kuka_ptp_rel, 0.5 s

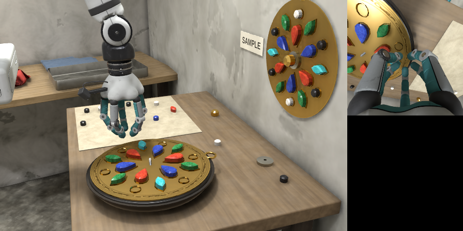R joints 11 23 136 -2 21 -61, 412 -74 89, 0 -2 -100, 62 78 -1, 28, tips 0 -22 146, 21 -7 146, 13 18 146, -13 18 146, -21 -6 146. Torso joints 748. Base. Camera 258 -916 470, 30 88 -38, 94 -33 -3

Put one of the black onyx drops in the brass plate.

PTP_REL {A1 -21.40, A2 1.01, A3 1.83, A4 0.34, A5 -2.57, A6 15.52}
GRIP(28.2)
